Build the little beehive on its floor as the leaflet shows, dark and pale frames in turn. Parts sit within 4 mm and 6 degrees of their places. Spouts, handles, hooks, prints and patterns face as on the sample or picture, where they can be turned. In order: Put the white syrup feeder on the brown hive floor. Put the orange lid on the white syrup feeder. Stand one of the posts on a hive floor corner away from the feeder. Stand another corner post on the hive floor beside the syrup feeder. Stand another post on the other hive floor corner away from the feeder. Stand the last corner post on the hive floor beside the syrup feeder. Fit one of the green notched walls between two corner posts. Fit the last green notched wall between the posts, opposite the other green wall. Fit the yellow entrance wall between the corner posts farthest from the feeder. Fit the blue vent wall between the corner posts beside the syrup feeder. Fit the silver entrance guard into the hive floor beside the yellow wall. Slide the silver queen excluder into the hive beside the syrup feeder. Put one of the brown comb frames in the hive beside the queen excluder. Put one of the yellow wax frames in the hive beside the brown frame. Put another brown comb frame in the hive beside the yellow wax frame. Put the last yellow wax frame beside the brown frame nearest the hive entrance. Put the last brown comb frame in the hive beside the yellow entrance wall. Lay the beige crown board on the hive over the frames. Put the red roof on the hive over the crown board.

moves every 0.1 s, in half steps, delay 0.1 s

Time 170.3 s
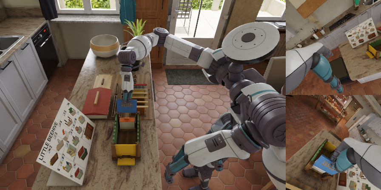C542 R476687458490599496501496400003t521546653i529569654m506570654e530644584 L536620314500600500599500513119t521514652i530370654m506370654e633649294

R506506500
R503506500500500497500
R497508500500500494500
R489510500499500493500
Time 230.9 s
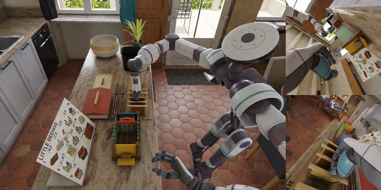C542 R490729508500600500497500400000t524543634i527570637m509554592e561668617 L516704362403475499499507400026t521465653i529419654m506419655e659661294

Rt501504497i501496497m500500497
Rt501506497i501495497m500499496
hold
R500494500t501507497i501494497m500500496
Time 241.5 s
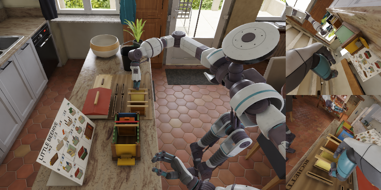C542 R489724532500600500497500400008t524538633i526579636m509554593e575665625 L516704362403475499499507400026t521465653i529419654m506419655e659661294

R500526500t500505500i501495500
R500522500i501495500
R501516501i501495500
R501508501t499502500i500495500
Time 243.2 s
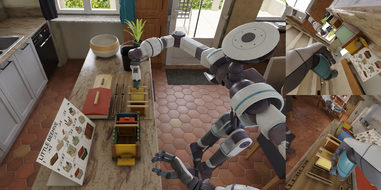C542 R489720531500600500497500400000t524543633i527570636m509555584e575664625 L516704362403475499499507400026t521465653i529419654m506419655e659661294

R495412472m500500496
R494422462
R492432456
R491442446e459480476
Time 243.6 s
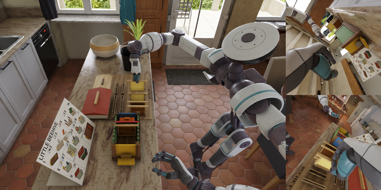C542 R489702526500600500496500400000t524543633i527570636m509555579e571661623 L516704362403475499499507400026t521465653i529419654m506419655e659661294

R490450439e456478473
R489458429
R489470423
R486478415501500501500
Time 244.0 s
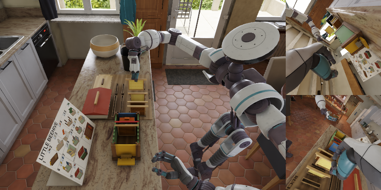C542 R487691512501600500497500400000t524543633i527570636m509555579e559657615 L516704362403475499499507400026t521465653i529419654m506419655e659661294

R487484406e437488452
R486490396e433486445
R485494389e430486436
R482492383e431486431
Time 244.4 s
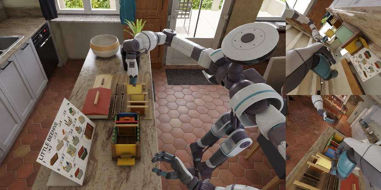C542 R484689495500600501497501400000t524543633i527570636m509555579e549655607 L516704362403475499499507400026t521465653i529419654m506419655e659661294

R482496383e432488427
R482500383500502500500e434490422
R483496385e438486418
R483496385e441488416
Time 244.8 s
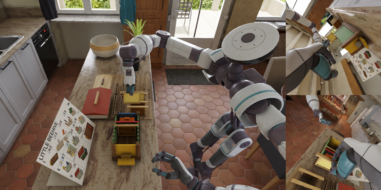C542 R481687471501600501496501400000t524543633i527570636m509555579e534652591 L516704362403475499499507400026t521465653i529419654m506419655e659661294

R483498385e444488410
R482502383e447490407
R482502383e453490408
R485510392e458496411
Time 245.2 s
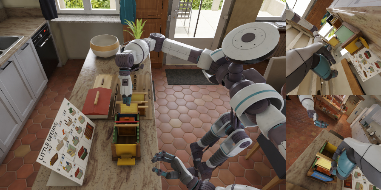C542 R478686447501600502496502400000t524543633i527570636m509555579e523649573 L516704362403475499499507400026t521465653i529419654m506419655e659661294

R485514405e466498419
R489518432
R494522464
R498518489
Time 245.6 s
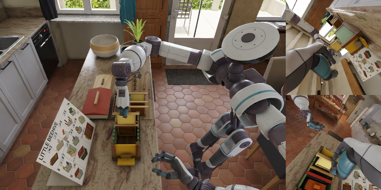C542 R475689427501600502496502400000t524543633i527570636m509555579e516648556 L516704362403475499499507400026t521465653i529419654m506419655e659661294

hold
hold
R500500500
hold
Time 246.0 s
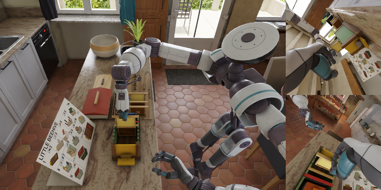C542 R475691426500600501496501400000t524543633i527570636m509555579e515650555 L516704362403475499499507400026t521465653i529419654m506419655e659661294

hold
R499506501
R500510503499500499500
R500520503
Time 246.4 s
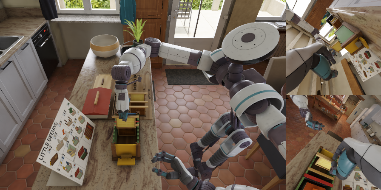C542 R474692426500600501496501400000t524543633i527570636m509555579e515651555 L516704362403475499499507400026t521465653i529419654m506419655e659661294

R500528500
R500542500
R500552500e500520503
R500560500e500522503
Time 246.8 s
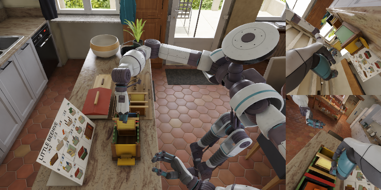C542 R475697426501600501496501400000t524543633i527570636m509555579e515654555 L516704362403475499499507400026t521465653i529419654m506419655e659661294

R500564500e500526503
R500564500
R500554500
R500538500
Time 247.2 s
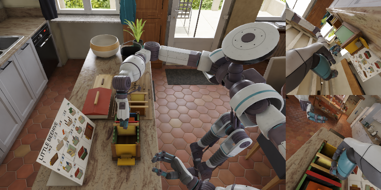C542 R474711426501600501496501400000t524543633i527570636m509555579e515660556 L516704362403475499499507400026t521465653i529419654m506419655e659661294

R501524501
R500510500
hold
hold
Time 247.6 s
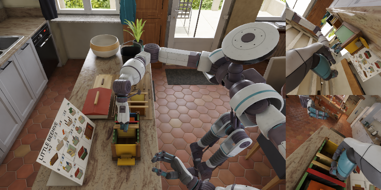C542 R474716426501600501496501400000t524543633i527570636m509555579e515662556 L516704362403475499499507400026t521465653i529419654m506419655e659661294

hold
hold
R500502500501500499500
R500506500
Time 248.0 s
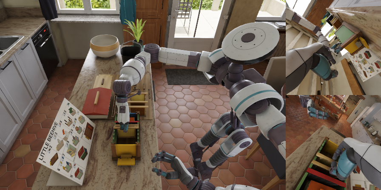C542 R474716426501600501496501400000t524543633i527570636m509555579e515662556 L516704362403475499499507400026t521465653i529419654m506419655e659661294

R500510500
R500510500
R500510500
R500510500
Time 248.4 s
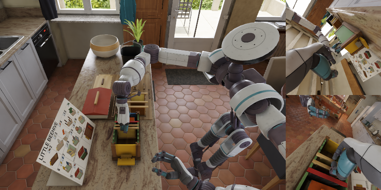C542 R474718426501600501496501400000t524543633i527570636m509555579e515663555 L516704362403475499499507400026t521465653i529419654m506419655e659661294

R500510500
R500506500
hold
hold
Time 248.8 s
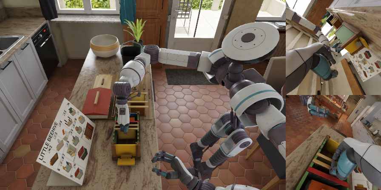C542 R474719426501600501496501400000t524543633i527570636m509555579e515664555 L516704362403475499499507400026t521465653i529419654m506419655e659661294

hold
Rt501503499i501497499m500501500
R500498500t501500500i500499500m500500501
Rt500499500i500501500m500499500
Rm500499500
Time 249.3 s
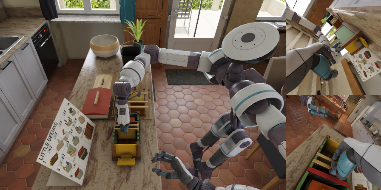C542 R474719426501600501496501400000t524543633i527570636m509555579e515664555 L516704362403475499499507400026t521465653i529419654m506419655e659661294

R500498500t500498500i500502500
R500496500t500496500i499506500m500500506
R500490500t500495500i499508500m500500507
R500486500t500497500m500500508e500486500
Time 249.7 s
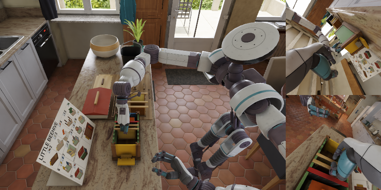C542 R474719426501600501496501400004t524540633i527574636m509554582e515664555 L516704362403475499499507400026t521465653i529419654m506419655e659661294

R500480500t500499500m499500508
R499476501
R501476507m500501504
R504478516
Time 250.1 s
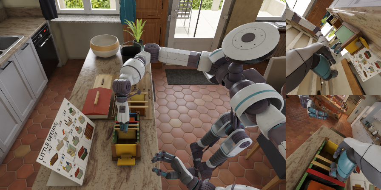C542 R474714426501600501496501400008t524538633i526579636m508554591e515661555 L516704362403475499499507400026t521465653i529419654m506419655e659661294

R508482536t500499500
R512488557
R516494583e532498576
R524502600e543500591
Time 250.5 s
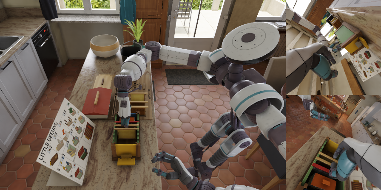C542 R477711437501600501496501400009t524537633i526579636m509555593e519660566 L516704362403475499499507400026t521465653i529419654m506419655e659661294

R525506610e550504598
R527510611499500499500e556510596
R525514613e560512594
R524512611500498500500e564508590
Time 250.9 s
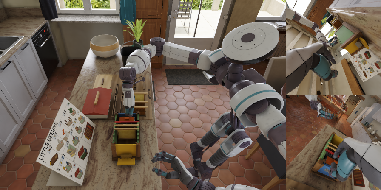C542 R481713457501600500496500400009t524537633i526579636m509555593e527661581 L516704362403475499499507400026t521465653i529419654m506419655e659661294

R525518610500498500500e567512585
R525516610e572510581
R525520607e573508577
R523526601e570510566
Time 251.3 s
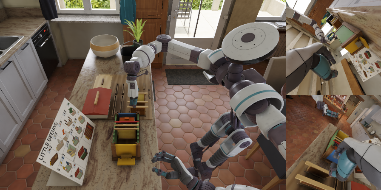C542 R487716482500600500496500400009t524537633i526579636m509555593e545664603 L516704362403475499499507400026t521465653i529419654m506419655e659661294

R519528580e557510550
R510526558500500500500
R507528531
R504526513
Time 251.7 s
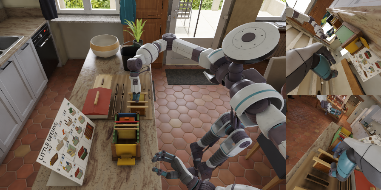C542 R490721495500600499496499400009t524537633i526579636m509555593e553665611 L516704362403475499499507400026t521465653i529419654m506419655e659661294

hold
hold
R500500500
hold
hold
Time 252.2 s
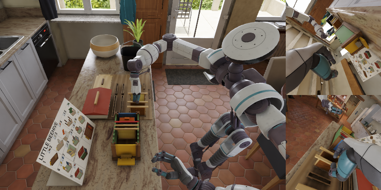C542 R490724496500600500496500400009t524537633i526579636m509555593e554666612 L516704362403475499499507400026t521465653i529419654m506419655e659661294

hold
R500512500
R500522500t500502500i500497500
R500528500t500505500i500494500
R499522499t500505500
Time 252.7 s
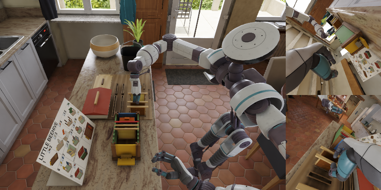C542 R490726496500600500496500400009t524537633i526578636m509555593e554667612 L516704362403475499499507400026t521465653i529419654m506419655e659661294

R501514499t500504500i501494500
R501508499t500503500i501494500
Rt500503500i501494500
Rt500499500i500498500
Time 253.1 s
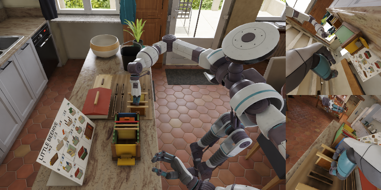C542 R490729496500600500496500400000t524543633i527570636m509555593e554668611 L516704362403475499499507400026t521465653i529419654m506419655e659661294

Rt500501499i500498498
Rt501503498i501496497m500500497
Ri501497498m500499496
Rt501505498i501495498
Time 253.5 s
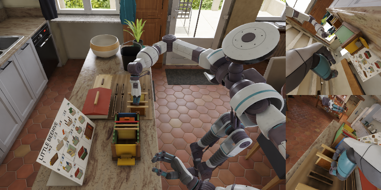C542 R490729496500600500496500400000t524542633i527569636m509555592e554669611 L516704362403475499499507400026t521465653i529419654m506419655e659661294

R500496500m500500496
R500486500t501506498i501494497m500500496
R500472500m500500496
R500458500t501507497i501494497m500500496e497480500
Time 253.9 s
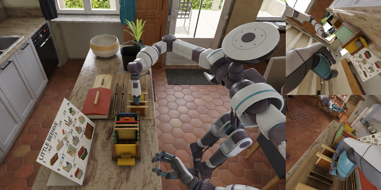C542 R490728496500600500496500400000t524542633i528569636m509554586e554668611 L516704362403475499499507400026t521465653i529419654m506419655e659661294

R500444497
R497428494m500500496
R496420487
R496424481501498499500
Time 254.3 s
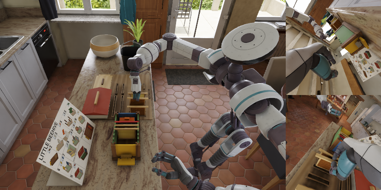C542 R490717495500600500496500400000t524542633i528569636m509554582e554664611 L516704362403475499499507400026t521465653i529419654m506419655e659661294

R494432476m500501498e477472481
R493438469e474470478
R492442461
R492450456
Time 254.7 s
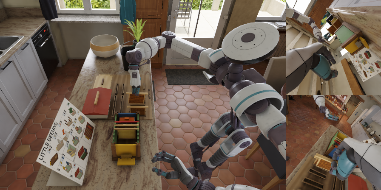C542 R489701489500600500497500400000t524542633i528569636m509555579e548658606 L516704362403475499499507400026t521465653i529419654m506419655e659661294

R489452450
R487458441
R486466434501502501500
R484474430e455478449
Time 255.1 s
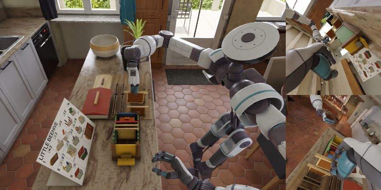C542 R487692479501600500497500400000t524542633i528569636m509555579e540655598 L516704362403475499499507400026t521465653i529419654m506419655e659661294

R485478422e454478444
R484486414e450482434
R481492406e448486426
R479492397e447488419
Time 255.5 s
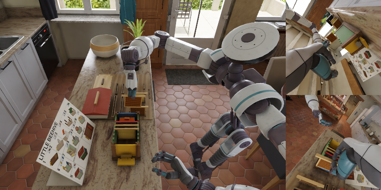C542 R484689465500600501496501400000t524542633i528569636m509555579e532651588 L516704362403475499499507400026t521465653i529419654m506419655e659661294

R478496390e447486410
R478498390500500500500e449488406
R478496390e454488403
R479504392e459494405
